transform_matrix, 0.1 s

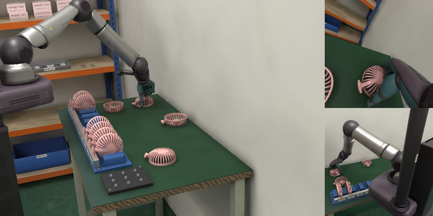R 671 90 797, 1 1 -100, 73 68 2, 71, tips 15 -12 123, 15 105 124, 6 44 74, -10 40 66, -21 39 60. Base. Camera -436 -1461 1408, 58 74 -32, 77 -63 -5
matrix: -0.683 0.730 0.009 0.671 0.730 0.683 0.013 0.090 0.003 0.016 -1.000 0.797; gripper: 0.071; thumb: 0.015 -0.012 0.123; index: 0.015 0.105 0.124; middle: 0.006 0.044 0.074; ring: -0.010 0.040 0.066; little: -0.021 0.039 0.060
base: 0.000 0.000 0.000

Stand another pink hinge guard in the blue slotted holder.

matrix: -0.670 0.742 0.015 0.672 0.742 0.670 0.007 0.089 -0.005 0.016 -1.000 0.809; thumb: 0.015 -0.012 0.124; index: 0.015 0.106 0.124; little: -0.021 0.039 0.059
